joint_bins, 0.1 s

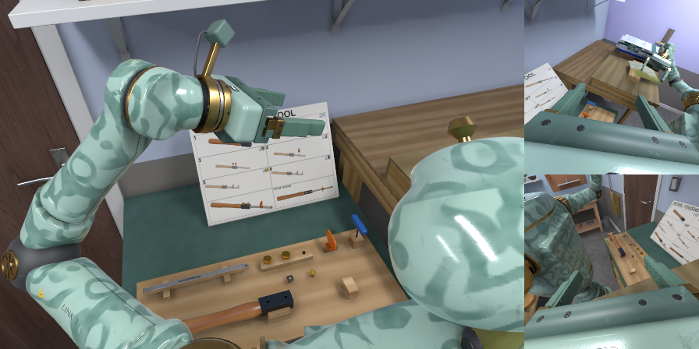R joints 19 68 22 121 -72 105 -76, 310 -269 1269, 1 91 -40, 100 1 4, 110. L joints 88 54 -30 126 -99 82 -6, 377 121 1398, 41 -83 -36, -89 -45 2, 90. Torso joints 378. Base. Camera -77 180 1664, 77 -2 -64, -5 -100 -3

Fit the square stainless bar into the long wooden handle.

128 128 128 128 128 128 128 255 113 139 132 127 138 127 107 195 128 128 128 128
